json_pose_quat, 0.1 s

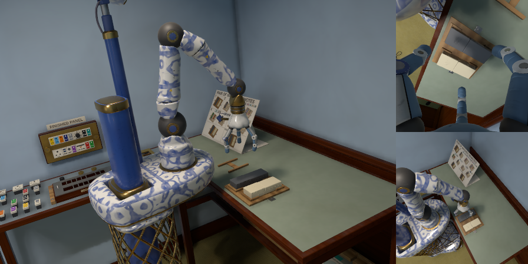R 309 -99 195, -2 1 -100, 99 -11 -3, 110, tips 0 -64 147, 54 32 147, -54 31 147. Base. Camera -517 -1144 760, 49 81 -34, 82 -55 -13
{"arm": {"position": [0.309, -0.099, 0.195], "rotation": [0.013, -0.746, -0.666, 0.005], "gripper": 0.110, "thumb": [0.000, -0.064, 0.147], "index": [0.054, 0.032, 0.147], "middle": [-0.054, 0.031, 0.147]}, "base": [0.000, 0.000, 0.000]}

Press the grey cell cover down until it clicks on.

{"arm": {"position": [0.312, -0.099, 0.217], "rotation": [0.016, -0.746, -0.666, 0.006], "gripper": 0.142, "thumb": [0.000, -0.081, 0.147], "index": [0.070, 0.041, 0.147], "middle": [-0.070, 0.041, 0.147]}}
